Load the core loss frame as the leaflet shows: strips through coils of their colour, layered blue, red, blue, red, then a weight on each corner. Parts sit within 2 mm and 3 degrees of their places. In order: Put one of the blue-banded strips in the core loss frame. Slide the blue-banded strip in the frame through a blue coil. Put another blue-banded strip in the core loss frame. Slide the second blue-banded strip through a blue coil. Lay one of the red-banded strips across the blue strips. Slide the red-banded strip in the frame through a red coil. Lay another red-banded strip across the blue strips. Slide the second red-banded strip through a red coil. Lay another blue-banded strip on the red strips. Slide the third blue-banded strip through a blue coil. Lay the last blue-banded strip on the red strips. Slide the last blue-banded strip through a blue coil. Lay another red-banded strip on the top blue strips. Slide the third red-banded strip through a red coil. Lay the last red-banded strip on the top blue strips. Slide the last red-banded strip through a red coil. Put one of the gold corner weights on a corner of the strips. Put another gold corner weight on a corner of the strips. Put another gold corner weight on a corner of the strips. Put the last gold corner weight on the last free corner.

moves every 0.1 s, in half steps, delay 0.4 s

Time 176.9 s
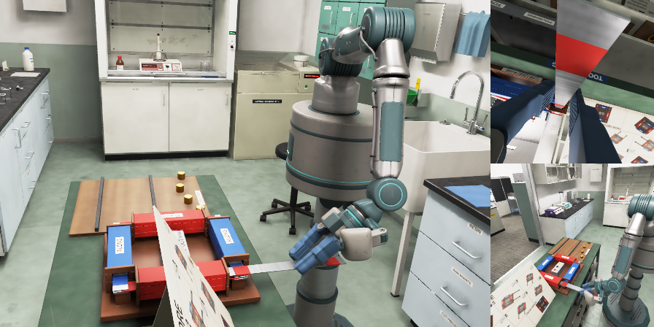C521 R540642456428567480527500404029e587514513

hold
hold
R499498504
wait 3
R499496502
R496494499
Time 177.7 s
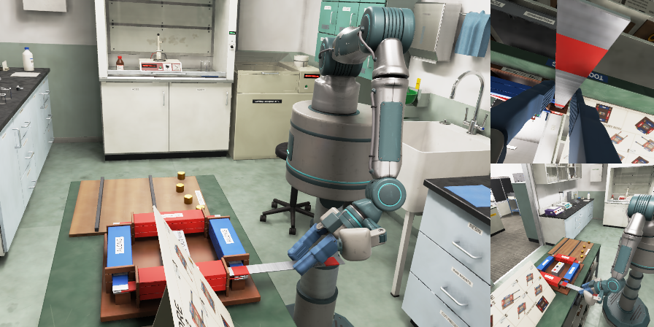C521 R540642456428567480526500404029e586514513

R494494498
R494496500
R494496500
R494496500
R494496500
hold
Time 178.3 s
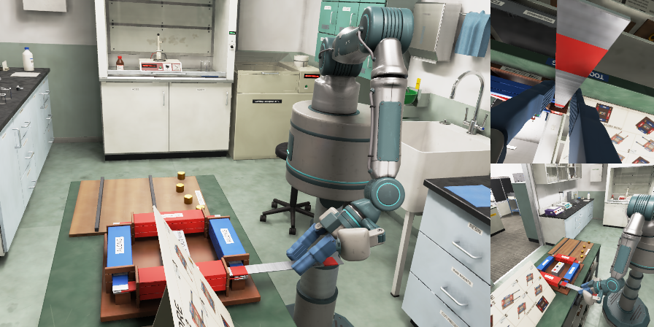C521 R539642455428567480527500404029e586514513

R499496502500498500500
hold
R501496502
R490496499
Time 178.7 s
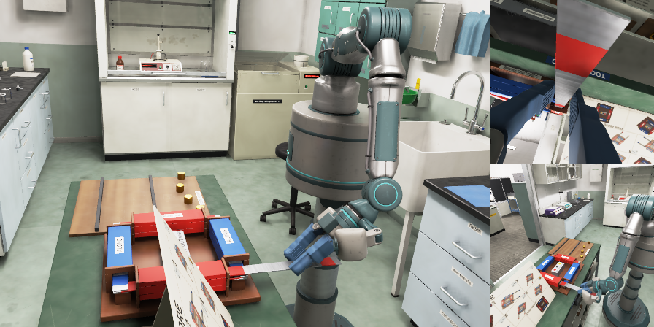C521 R538642455428567480526500404029e585515513

R471496494
R449498488
R440498485
R440498485499500502500
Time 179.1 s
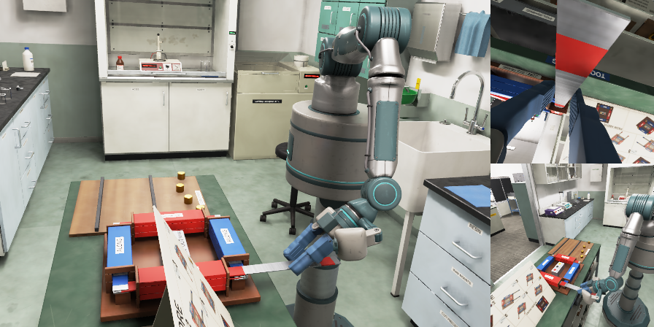C521 R538642455429567479527500404029e585514513

R447498487499500504500
R461498491498500506500
R476500495498500506500
R490500499
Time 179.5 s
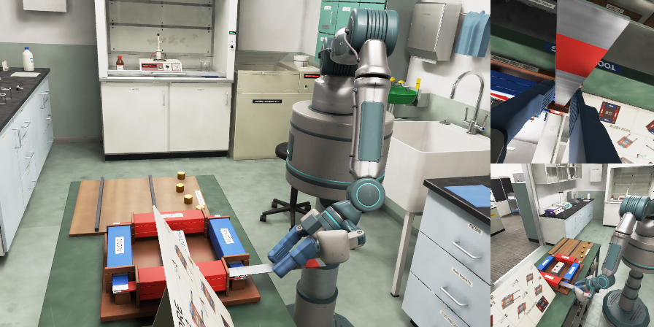C521 R527642452429567480527500404029e578516513

R498498501499500502500
hold
hold
R499500502498500499510
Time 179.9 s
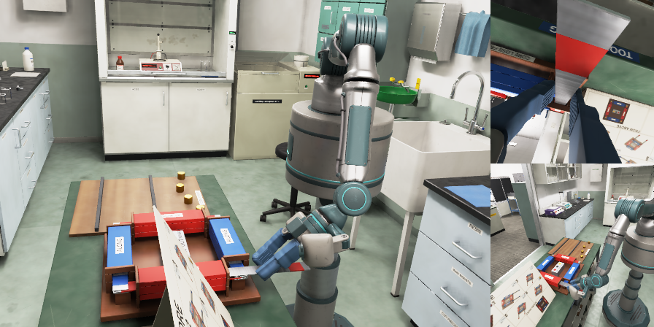C521 R519642450426564479527500404029e573519513

R499500502498500499508
hold
hold
R501498504500500500500
R501496504
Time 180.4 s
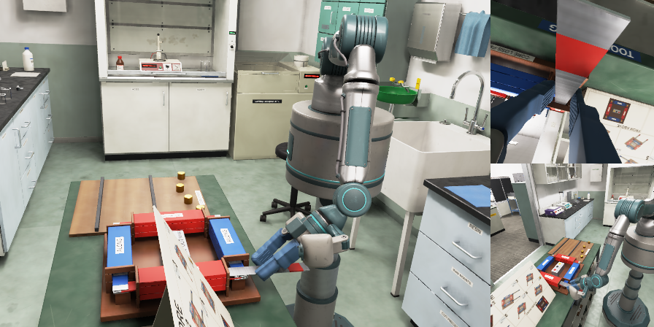C521 R519642449426564479527499404029e573520512

R507492504
R516484502
R530476506
R542470513
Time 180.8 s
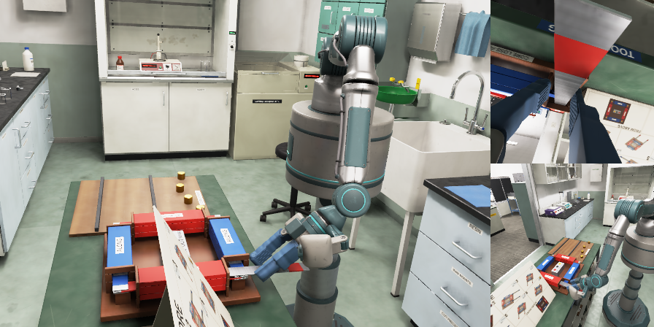C521 R519643449426564479527499404037e573520512

R554476524500500502500
R562486534499500506500
R566498541498500508500
R568500541498502508500
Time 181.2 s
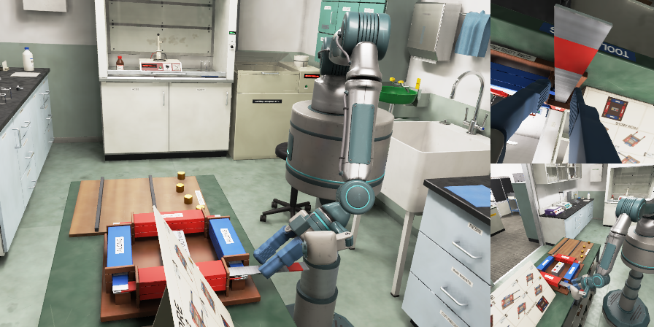C521 R522640450426564479527499404037e575517513

R563502538499502506500
R555508531501502506500
R541512521501500506500
R526510511499500504500
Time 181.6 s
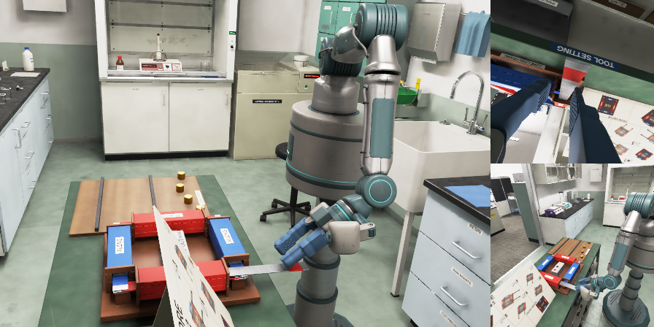C521 R534638456424561478528499404037e584513514

R513504506
R503502505
hold
hold
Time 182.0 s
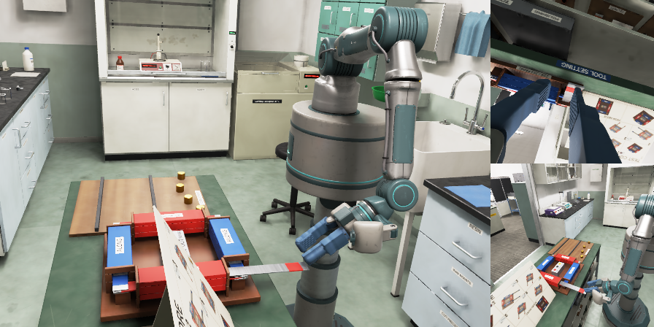C521 R546640462421558478527500404037e594514514

hold
R498504501500500500463
R496510501
R488508499501500498500
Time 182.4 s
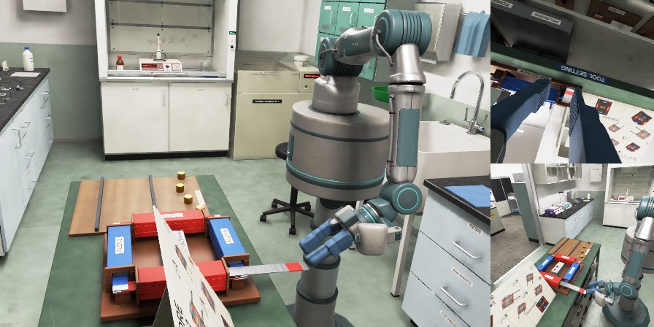C521 R548641463421557478527500404037e596516513

R478502496
R468498495502500494500
R460496494503500490500
R455496489503500490500
R453496489502500492500
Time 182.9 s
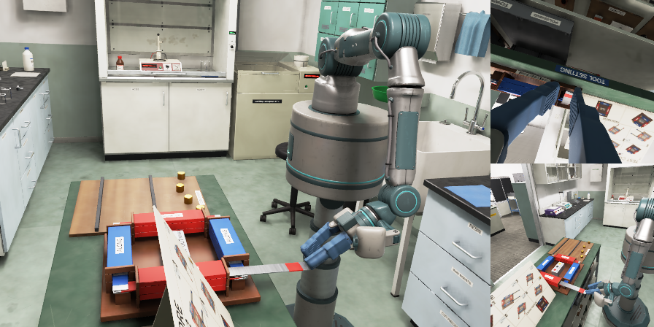C521 R547642462421558478527500404011e595517513

R457496490501500488500
R460496493503500482500
R460498494507500473500
R460498494510502468500
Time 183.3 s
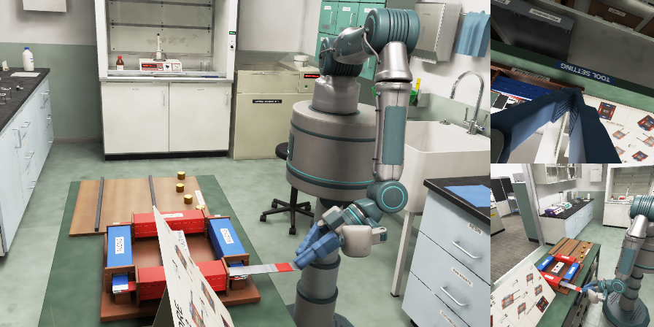C521 R541642461424561479527500404000e588515513

R460498493509500465500
R465498492509500467500
R471500492506500477500
R477504494501500488500
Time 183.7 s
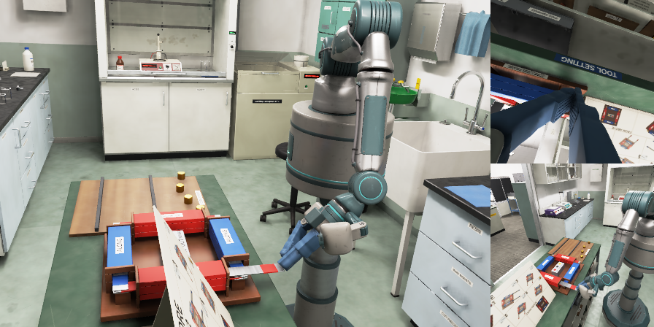C521 R531642458433572481527500404000e578511514

R478506496
R478506496
R476506496
R476506498
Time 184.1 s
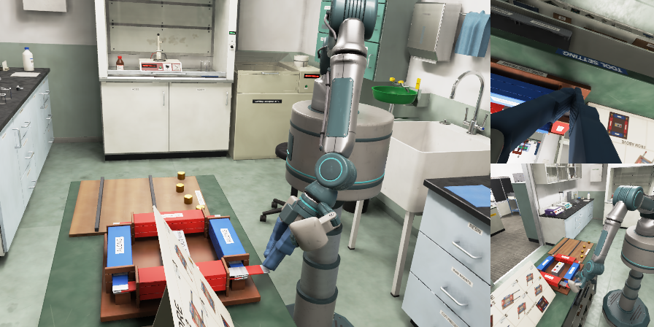C521 R523641456450586487526500403000e566507517

R478504498498500508500
R482500499495500517500
R487500501493500525500
R489500501492500529500
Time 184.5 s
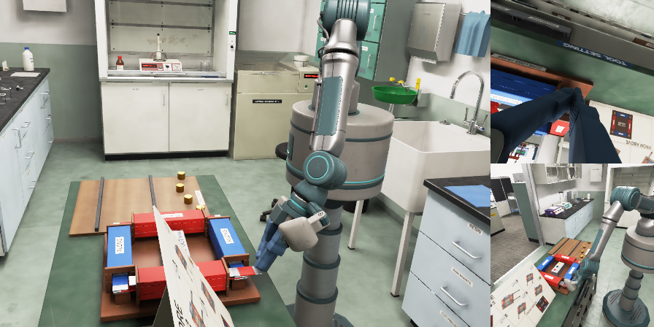C521 R519641455452586486526499403000e563508518

R492498500494500523500
R492498498496500515500
R490498497497500510500
R492498500498500508500
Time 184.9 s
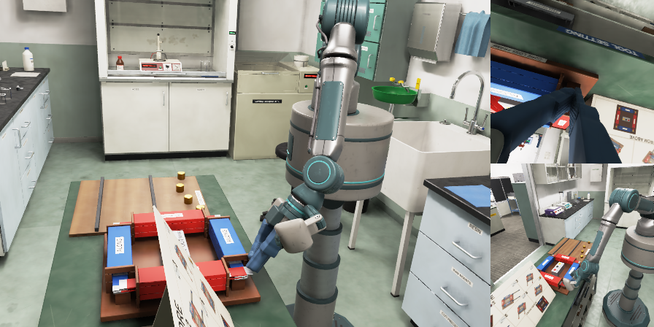C521 R514641454443581484526499403000e564510517

R496498501
R499498502
hold
hold
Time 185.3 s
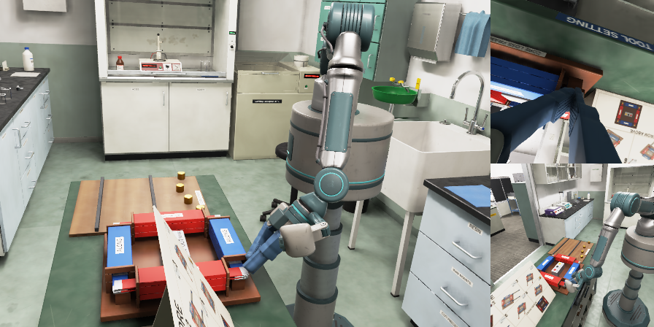C521 R512641453433572482526500404000e566514515

R511490505499500502500
R521482508
R523466508498500506500
R517458507498500508500
R513464506498500506500
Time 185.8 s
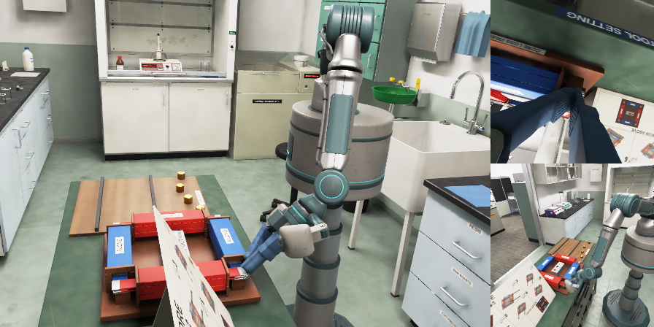C521 R511641453432571481526500404000e566514515

R507476504499500504500
R503488503
hold
hold
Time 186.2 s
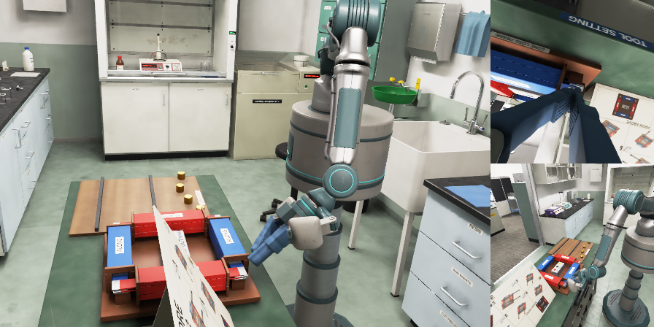C521 R515636454430568480526500404000e569510516

R483498495501500498500
R465500491501500496500
R452500487502502494500
R454504487502502494500
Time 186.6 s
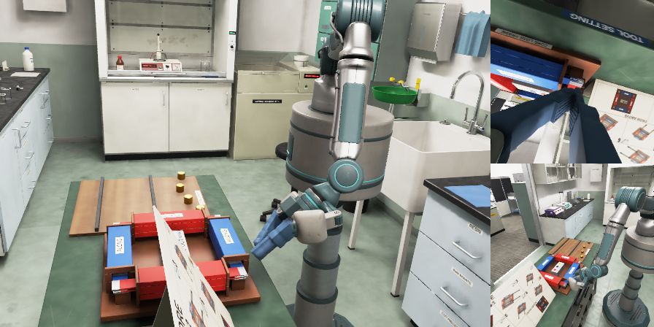C521 R516633454428567480527500404000e570508516

R467512491499500496500
R485520496
R498520499
R501516502500500500500
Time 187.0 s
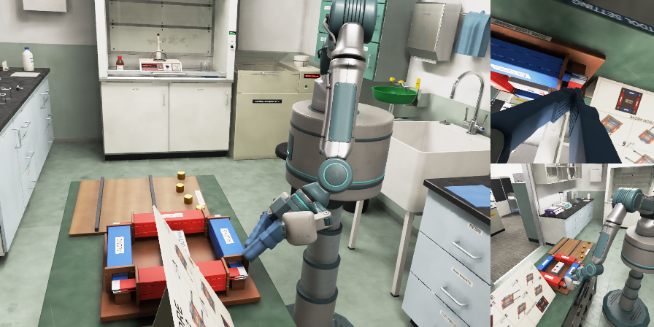C521 R510633452430569481526500403000e566509516

R503510503
R501506502
R503504503
R505504503
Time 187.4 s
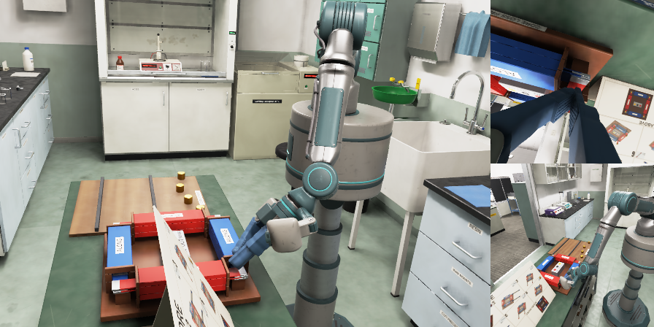C521 R505637451432570481526499403000e562514516

R507504504
hold
hold
R507502506
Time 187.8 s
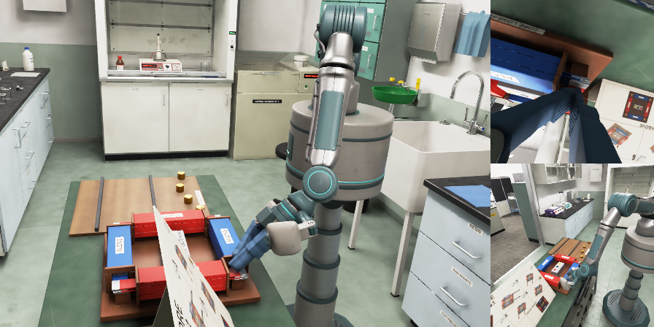C521 R505639451431570481526499403000e562515516

R507494506
R511486507
R521478507500500502500
R534476511499500504500
R540478514499500506500
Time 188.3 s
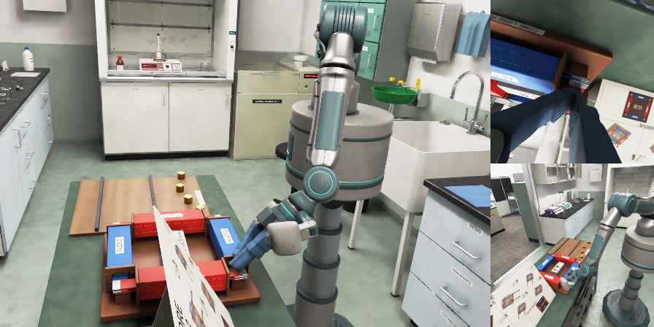C521 R505639451431570481526499403000e563515516

R538482514499500506500
R528486511
R519490507500500502500
R509494504500500502500
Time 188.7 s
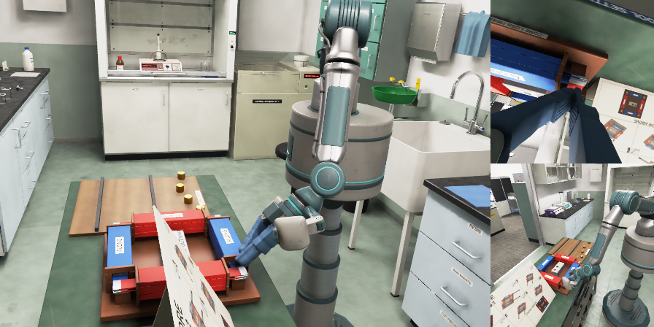C521 R509635452431569481526499403000e565511516

R503496503
hold
hold
R495492521500500500536
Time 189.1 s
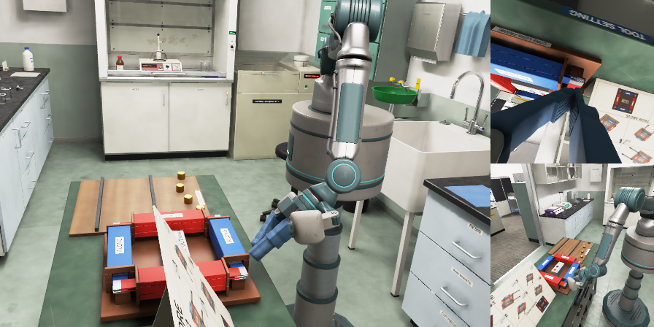C521 R515633454429567480526499403000e570508516

R487486544
R478484571500502502500
R474490590
R470494598
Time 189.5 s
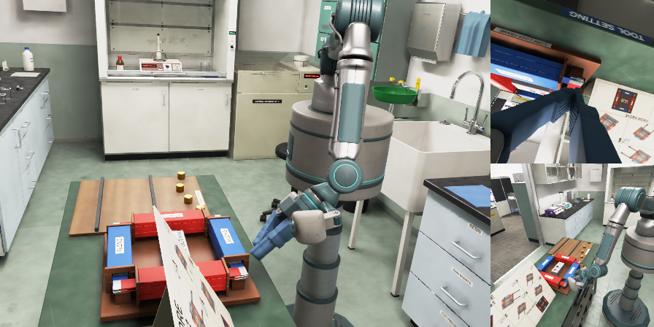C521 R515633454428567480526499403000e570508516

R468498599
R469498599501502502500
R471498600
R470498600
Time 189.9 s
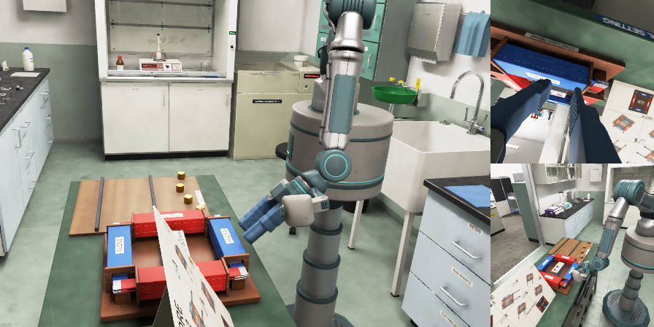C521 R511631467428566480526499403036e566501519

R469498599500502502500
R469498599
R471504598
R472514596
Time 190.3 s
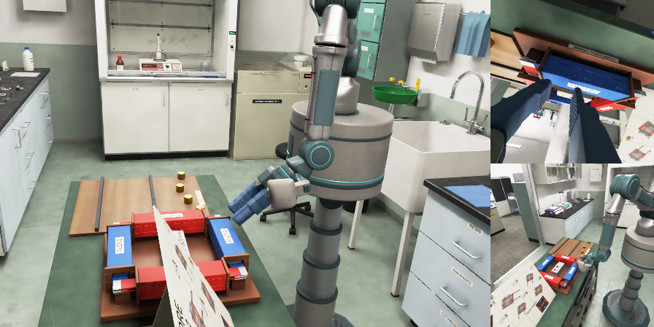C521 R504631491427566481525500403036e559496524

R473526594502502502500
R473534592
R474536590500502502500
R476532580
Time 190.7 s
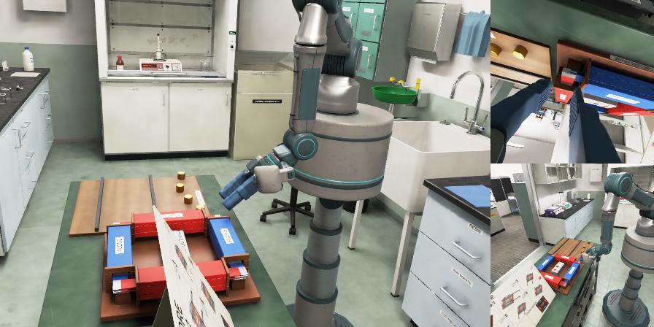C521 R497632511427565481525499403036e549494528

R480526565500502502500
R490518545
R496508526
R499500512
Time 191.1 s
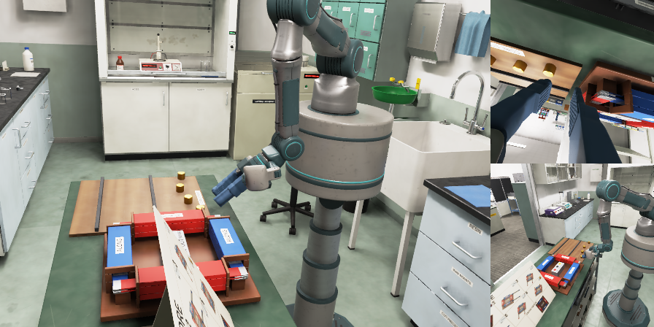C521 R491639531426565481524499403036e534502532

hold
R502498502
hold
R498500502
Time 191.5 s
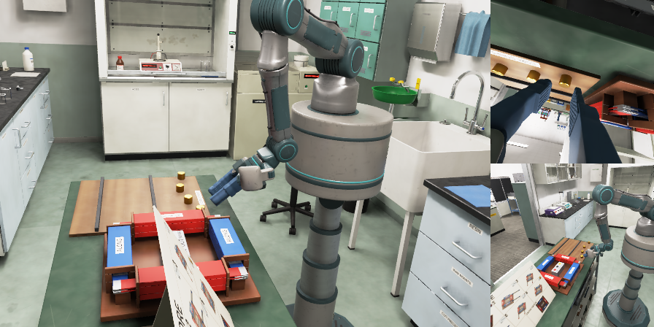C521 R488643539426564482524500403036e525508535

R482502496
R467506492
R459510492
R459514492
R468518495
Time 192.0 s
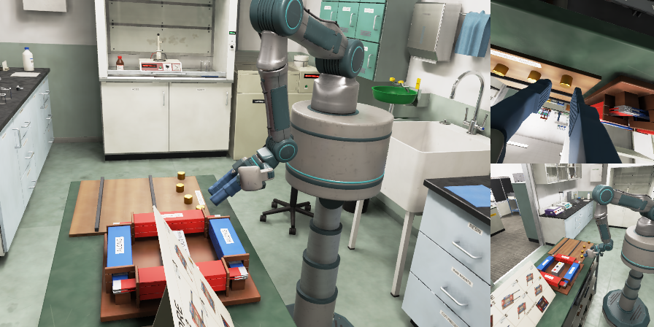C521 R488643539426564482524500403036e525509536

R478518499
R489516504
R495512505
hold
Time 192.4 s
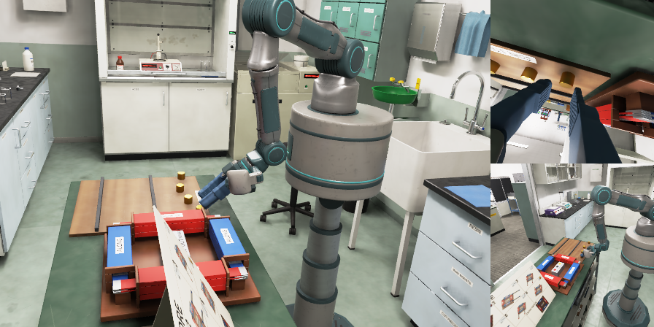C521 R480645537426564482523500403036e520510539

R501500502
hold
hold
hold
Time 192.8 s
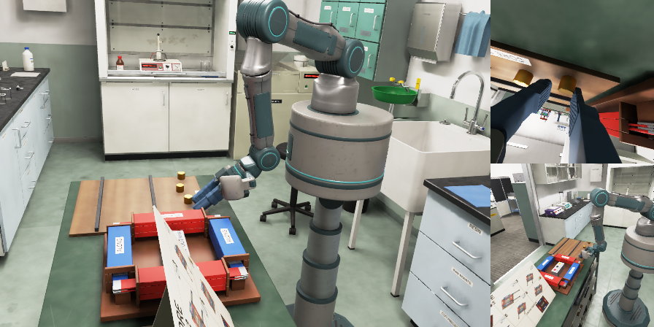C521 R475650537425564482524500403036e517514540

hold
R504498501
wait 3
R503498503500500500464
hold
hold
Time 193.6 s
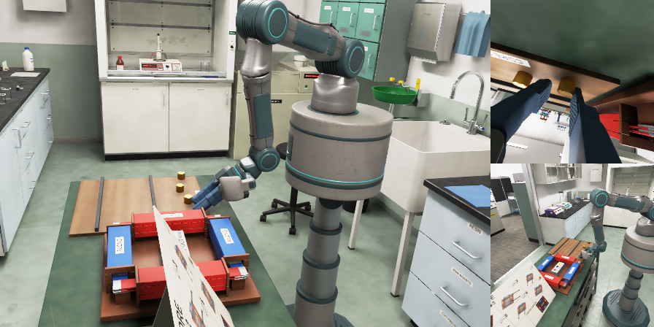C521 R476650537426564482523500403036e517514540

R502496500
R502490500
R502476500
R501466502
R501462502
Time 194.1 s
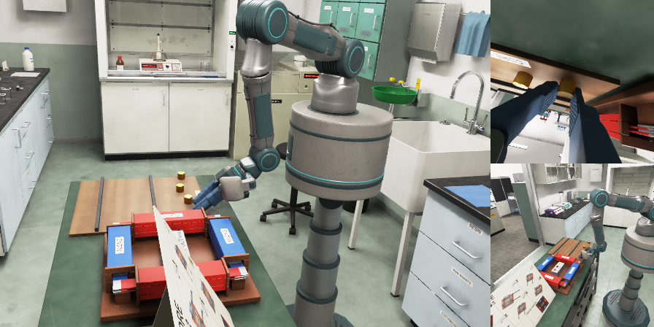C521 R476650537426564482523500403025e517515540

R501466502
R502476500
R502486500
hold
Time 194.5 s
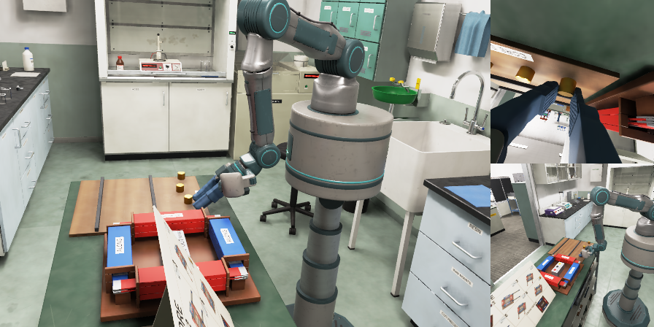C521 R476647537426564482524500403025e517511541

hold
R501496502
hold
R500490492500496502500
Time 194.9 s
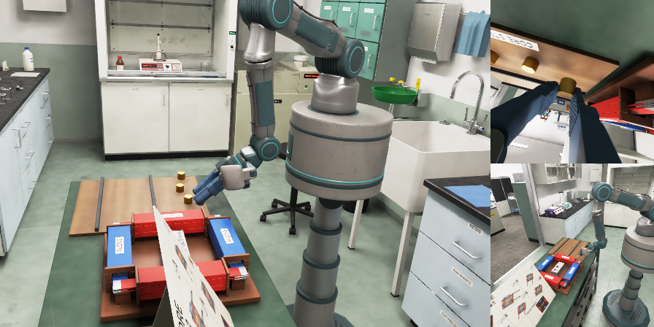C521 R476642537426564482523500403025e519506542

R496478474500490502500
R491464454500484500500
R485450434501476498500
R482448419500470500500
R479458410500466500500
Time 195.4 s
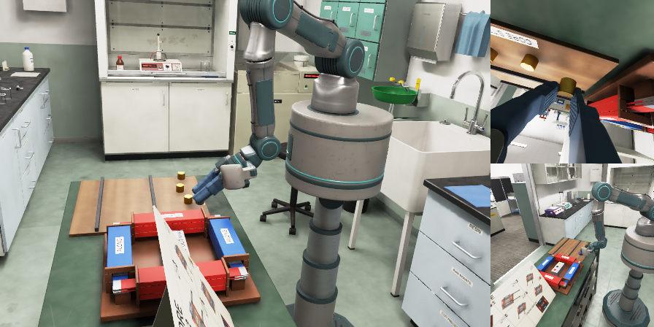C521 R475641535426564480525500403025e519505542

R477474406498464499500
R475486404498464499500
R478494404498462499500
R479498405500462500500
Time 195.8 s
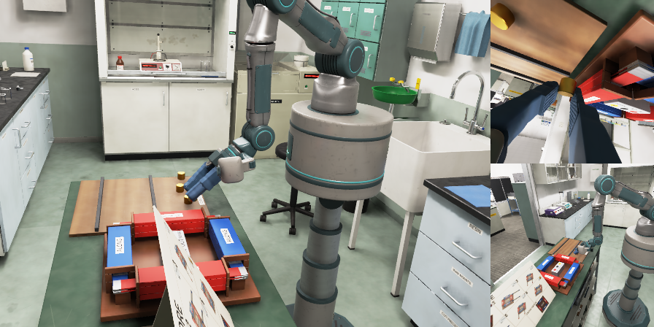C521 R472632520430564468542501409025e521496545

R480496407500464500500
R479496406499464499500
R480496404499462499500
R479496406500462500500
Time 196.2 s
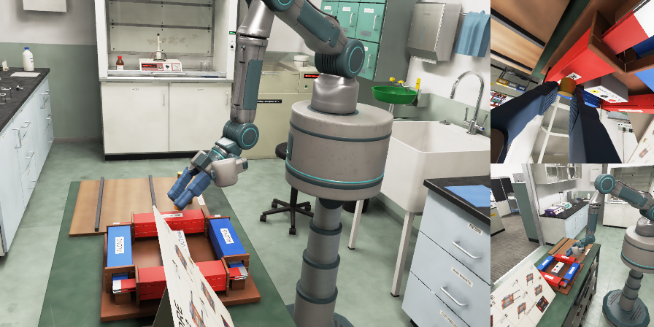C521 R466630499442564450565500424025e520495547

R479498406500464500500
R481496406497464499500
R481496406497464499500
R478496409498464501500
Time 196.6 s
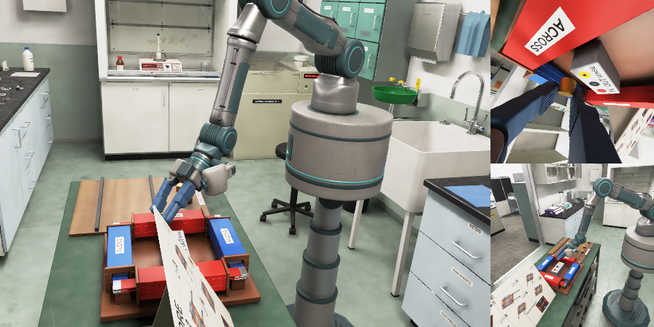C521 R462630481455564438581500441025e518500546

R480498415500466500500
R485498429500472500500
R490496449498480500500
R495496470498486500500
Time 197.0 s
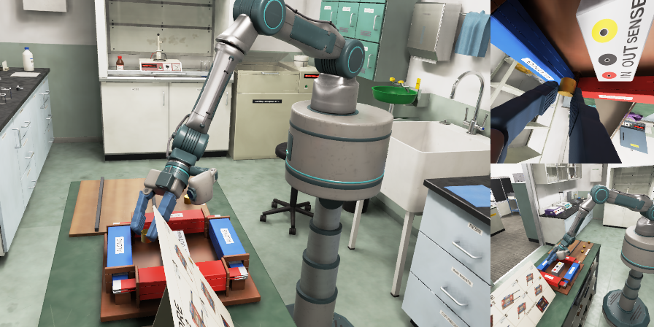C521 R457629460473564428594500465025e515510544

R498496488
R502498498
hold
hold
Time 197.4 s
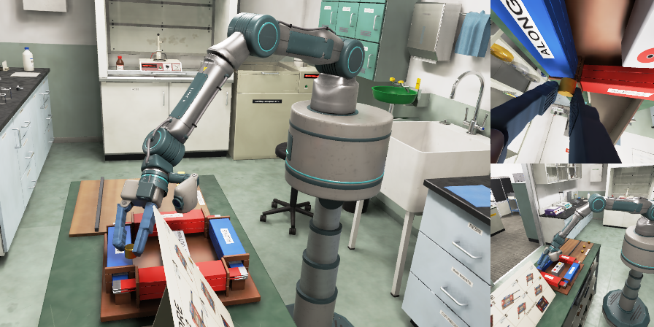C521 R453629443489564424599500486025e512523542

hold
R500496484
R498496466
R498500454
R500502454
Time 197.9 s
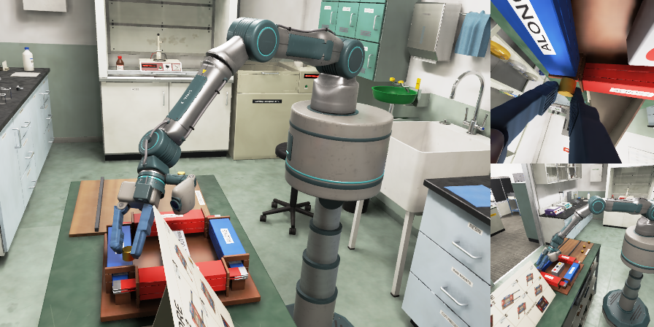C521 R452630442490564424599500488025e512526542

R501510466
R501520480
R501524494
R502520500
